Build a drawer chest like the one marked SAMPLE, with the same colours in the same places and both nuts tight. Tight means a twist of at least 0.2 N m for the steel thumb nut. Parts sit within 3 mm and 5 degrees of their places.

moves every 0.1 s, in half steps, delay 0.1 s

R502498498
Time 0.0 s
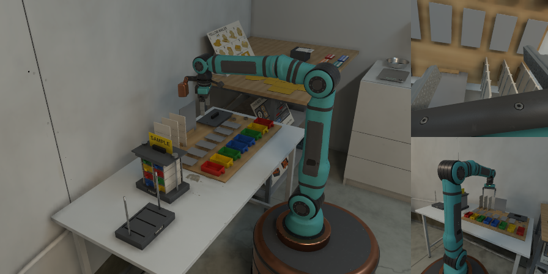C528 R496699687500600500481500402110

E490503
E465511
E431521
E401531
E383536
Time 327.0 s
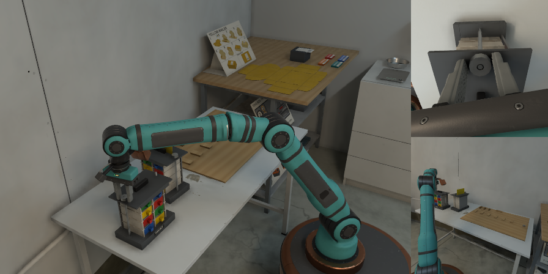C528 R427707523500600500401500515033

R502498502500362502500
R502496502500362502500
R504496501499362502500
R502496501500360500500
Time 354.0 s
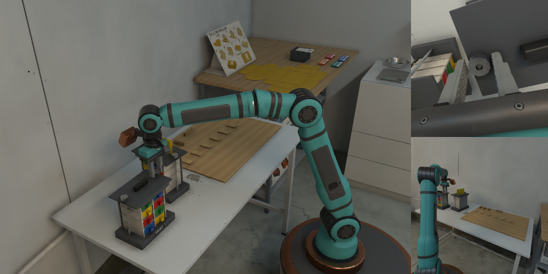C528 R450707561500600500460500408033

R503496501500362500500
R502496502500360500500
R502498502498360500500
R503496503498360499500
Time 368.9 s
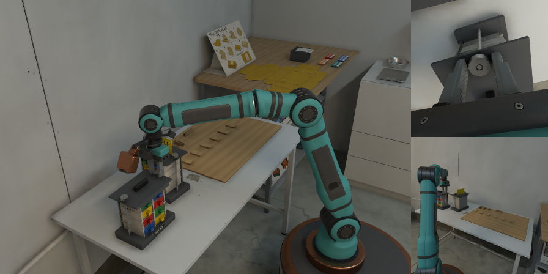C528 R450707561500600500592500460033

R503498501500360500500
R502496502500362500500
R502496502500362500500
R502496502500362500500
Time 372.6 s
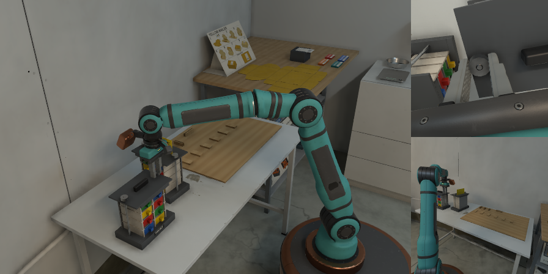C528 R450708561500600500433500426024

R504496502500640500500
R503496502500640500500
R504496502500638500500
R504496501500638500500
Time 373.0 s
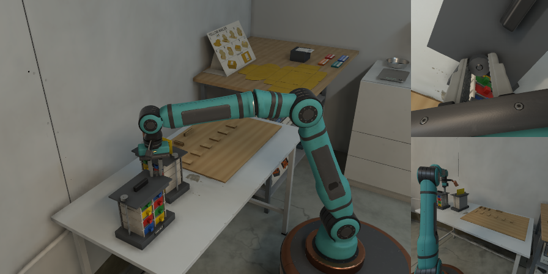C528 R450708561500600500400500501024

R502496502500640500500
R502496502500640500500
R503496501500640500500
R503496500500632500500
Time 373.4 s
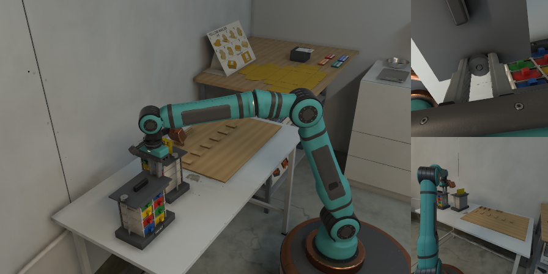C528 R450708561500600500434500575024

R501496501499592499500
R503494502498548499500
hold
hold
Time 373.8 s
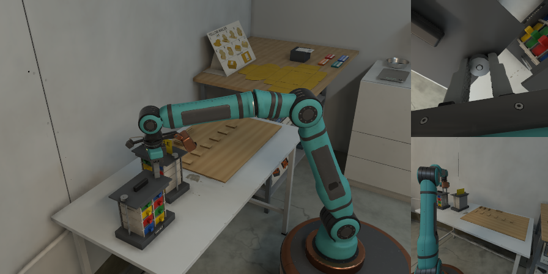C528 R450708561500600500469500595024

hold
R502494501500500500510
R502494501500500500509
R502496501
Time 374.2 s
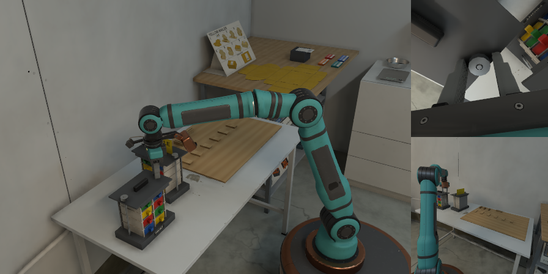C528 R450707561500600500469500595033

hold
R501498503498492499500
R503498503500456500500
R503498503500414500500
R504498501500382500500
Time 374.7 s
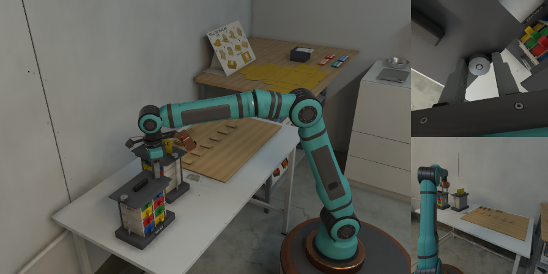C528 R450707561500600500457500590033

R502498501499370502500
R502498501499368502500
R503496500500368500500
R503496501501368502500
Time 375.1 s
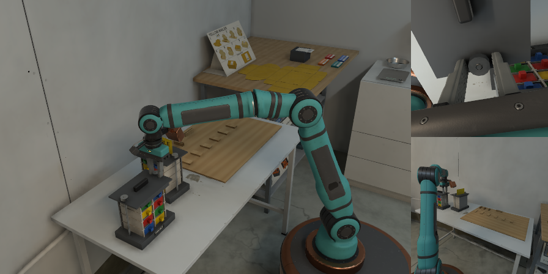C528 R450708561500600499406501535033

R502496499501368502500
R502498502500368502500
R502496502500368500500
R504498501500368500500
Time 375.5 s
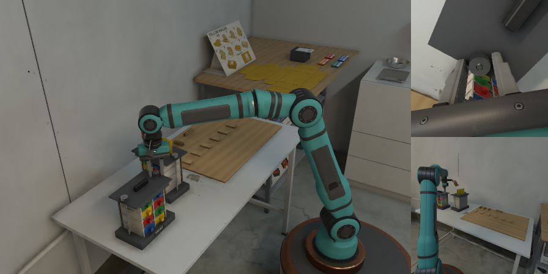C528 R450708561500600500409500458033

R502496501499368502500
R503498500499370501500
R502496503498370501500
R504498503498368501500
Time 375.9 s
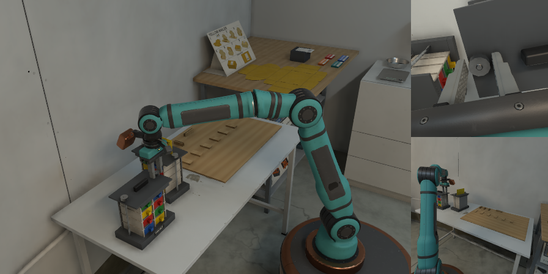C528 R450708561500600500466500406033

R502496501498368500500
R502496502500368502500
R502496500500368502500
R501498503500368500500
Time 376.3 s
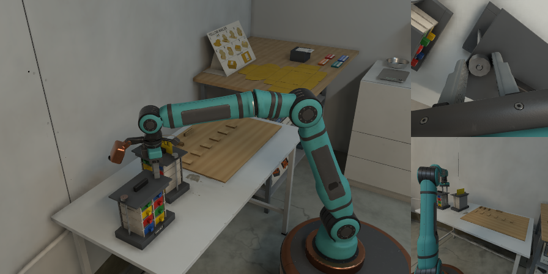C528 R450707561500600500544500410033

R502498501498368499500
R501498501499370499500
R504496502500370500500
R503496503500368500500
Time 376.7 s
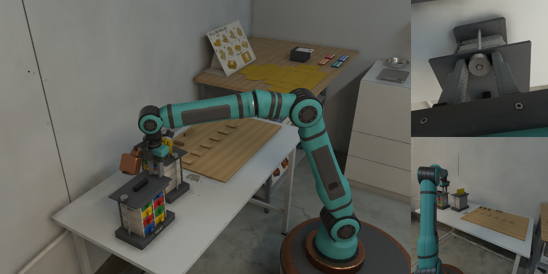C528 R450708561500600500595500468033

R502496501500368500500
R502498502500368500500
R502498502500368500500
R502498501500368500500
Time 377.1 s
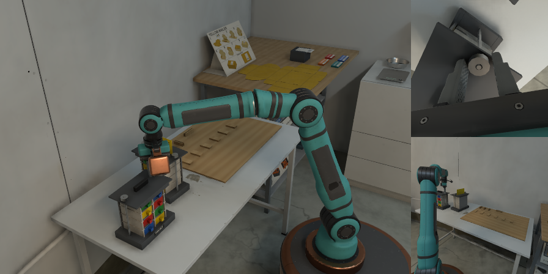C528 R450708561500600500589500545033

R502496501501376498500
R501496501501412499500
hold
hold
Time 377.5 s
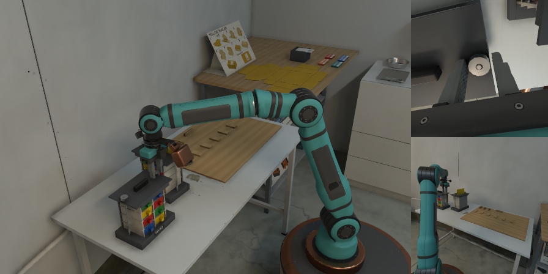C528 R450707561500600500543500590033

R503498501
hold
R503498501500500500476
hold
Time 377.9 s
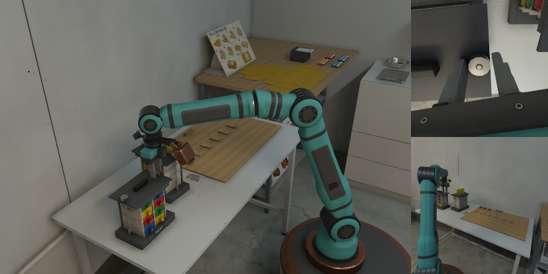C528 R450708561500600500541500591031

hold
hold
R503496501498524501500
R503496501498564501500
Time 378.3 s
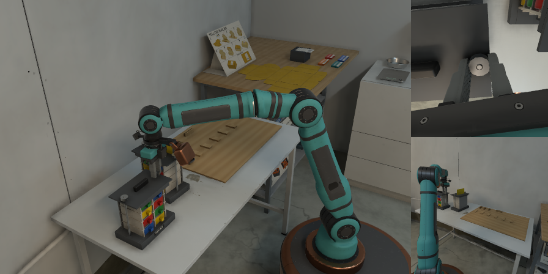C528 R450708561500600500543500590024

R503496501500602500500
R503496501498622501500
R503496503498628501500
R503496502499628502500
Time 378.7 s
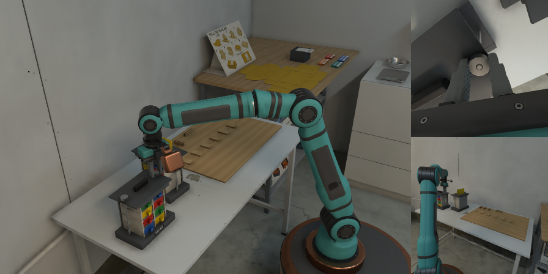C528 R450708561500600500589500545024

R504496502500628500500
R503496503500628500500
R502496502500630500500
R502496502500630500500
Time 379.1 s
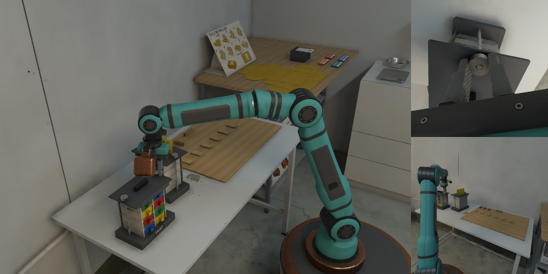C528 R450708561500600500595500470024

R503496501500630500500
R503496501501630502500
R504496502501632502500
R503496503502632501500
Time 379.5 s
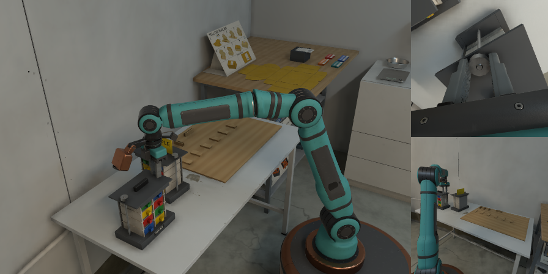C528 R450708561501600500548500412026

R502496501500632500500
R502496501500630500500
R502498502500630502500
R502498502502630502500
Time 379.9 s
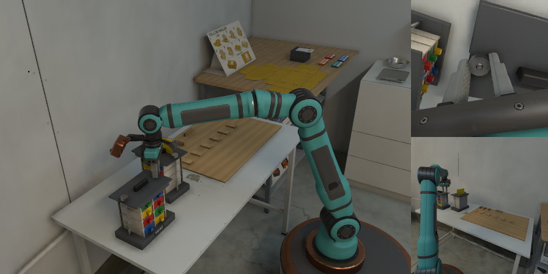C528 R450707561500600499473500404026

R502498501502632499500
R501498502502630499500
R501496502500606500500
R503496503500566500500
